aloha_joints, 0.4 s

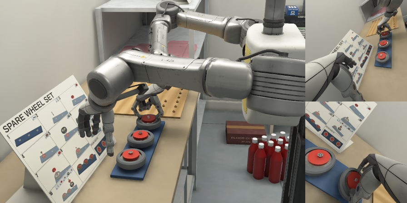R joints 93 42 -90 123 -125 81 -72, 490 -37 60, -3 1 -100, 100 -1 -3, 36, tips 13 15 126, 16 86 126, 7 48 72, -11 45 64. L joints 63 111 -58 121 123 -51 -23, 501 443 231, 0 0 -100, -71 70 0, 104, tips 9 10 133, 25 -112 135, 6 -113 135, -11 -113 131. Torso joints 658. Base. Camera 186 1227 708, 20 -89 -41, -98 -20 -4
[1.103, 1.945, -1.008, 2.110, 2.149, -0.881, -0.396, 1.00, 0.009, 0.010, 0.133, 0.025, -0.112, 0.135, 0.006, -0.113, 0.135, -0.011, -0.113, 0.131, 1.622, 0.730, -1.571, 2.149, -2.183, 1.409, -1.252, 0.35, 0.013, 0.015, 0.126, 0.016, 0.086, 0.126, 0.007, 0.048, 0.072, -0.011, 0.045, 0.064, 0.658, 0.000, 0.000, 0.000]

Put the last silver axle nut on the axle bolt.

[1.104, 1.944, -1.007, 2.112, 2.147, -0.882, -0.393, 1.00, 0.009, 0.010, 0.133, 0.025, -0.112, 0.135, 0.006, -0.113, 0.135, -0.011, -0.113, 0.131, 1.653, 0.872, -1.554, 2.186, -2.133, 1.351, -1.350, 0.37, 0.012, 0.013, 0.129, 0.016, 0.089, 0.129, 0.007, 0.048, 0.079, -0.011, 0.044, 0.069, 0.658, 0.000, 0.000, 0.000]
